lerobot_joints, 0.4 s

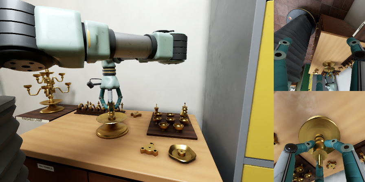R joints 71 90 -70 128 -125 109 -161, 310 -435 1018, 0 1 -100, 96 -28 0, 27, tips 0 -20 146, 19 11 146, -19 11 146. L joints 89 30 -64 106 -116 125 40, 430 73 1153, -14 -28 -95, 99 4 -15, 142, tips 0 82 147, 71 -41 147, -71 -41 147. Torso joints 431. Base. Camera -272 -296 1198, 89 -42 -18, -43 -90 -2
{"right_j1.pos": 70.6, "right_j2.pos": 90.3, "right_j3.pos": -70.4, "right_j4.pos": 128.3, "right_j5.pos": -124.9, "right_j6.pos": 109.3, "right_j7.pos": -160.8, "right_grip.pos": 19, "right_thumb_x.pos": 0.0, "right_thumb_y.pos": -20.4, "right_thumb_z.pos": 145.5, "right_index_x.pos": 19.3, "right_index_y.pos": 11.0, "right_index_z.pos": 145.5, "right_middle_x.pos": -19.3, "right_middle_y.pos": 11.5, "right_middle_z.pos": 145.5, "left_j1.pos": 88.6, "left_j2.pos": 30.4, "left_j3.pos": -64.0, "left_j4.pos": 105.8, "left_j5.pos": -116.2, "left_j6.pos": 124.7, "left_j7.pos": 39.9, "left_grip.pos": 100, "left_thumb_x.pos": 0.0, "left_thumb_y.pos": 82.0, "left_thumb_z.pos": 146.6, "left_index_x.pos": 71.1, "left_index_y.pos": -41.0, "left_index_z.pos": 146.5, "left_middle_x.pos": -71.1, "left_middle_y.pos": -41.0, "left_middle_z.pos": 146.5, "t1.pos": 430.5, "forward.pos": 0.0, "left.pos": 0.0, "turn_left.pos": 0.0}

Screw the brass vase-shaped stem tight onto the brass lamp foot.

{"right_j1.pos": 69.9, "right_j2.pos": 90.4, "right_j3.pos": -70.3, "right_j4.pos": 128.3, "right_j5.pos": -125.0, "right_j6.pos": 108.6, "right_j7.pos": -142.8, "right_grip.pos": 9, "right_thumb_x.pos": 0.0, "right_thumb_y.pos": -1.4, "right_thumb_z.pos": 135.6, "right_index_x.pos": -7.7, "right_index_y.pos": -4.0, "right_index_z.pos": 128.6, "right_middle_x.pos": 7.0, "right_middle_y.pos": -3.6, "right_middle_z.pos": 129.2, "left_j1.pos": 88.6, "left_j2.pos": 30.4, "left_j3.pos": -64.0, "left_j4.pos": 105.8, "left_j5.pos": -116.2, "left_j6.pos": 124.7, "left_j7.pos": 39.9, "left_grip.pos": 100, "left_thumb_x.pos": 0.0, "left_thumb_y.pos": 82.0, "left_thumb_z.pos": 146.6, "left_index_x.pos": 71.1, "left_index_y.pos": -41.0, "left_index_z.pos": 146.5, "left_middle_x.pos": -71.1, "left_middle_y.pos": -41.0, "left_middle_z.pos": 146.5, "t1.pos": 430.6, "forward.pos": 0.0, "left.pos": -0.1, "turn_left.pos": 0.0}
